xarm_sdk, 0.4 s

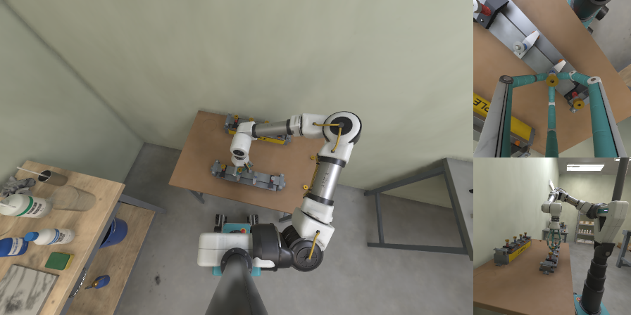R 399 -14 106, 0 0 -100, -4 100 0, 22, tips 0 -18 198, 16 9 199, -15 8 199. Base. Camera 61 -5 1025, 41 1 -91, 2 -100 0
arm.set_servo_cartesian([399.5, -14.2, 105.7, 180.0, 0.0, -177.4])
arm.set_gripper_position(109)
arm.move_thumb(0.0, -17.8, 198.4)
arm.move_index(15.7, 9.1, 199.4)
arm.move_middle(-15.2, 7.6, 199.2)
base.move(0.0, 0.0, 0.0)

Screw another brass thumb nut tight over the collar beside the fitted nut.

arm.set_servo_cartesian([398.8, -13.0, 107.1, 179.8, 0.0, -124.6])
arm.set_gripper_position(134)
arm.move_thumb(0.0, -20.6, 197.6)
arm.move_index(18.3, 10.4, 198.8)
arm.move_middle(-16.3, 9.8, 198.3)
base.move(0.0, 0.1, 0.0)
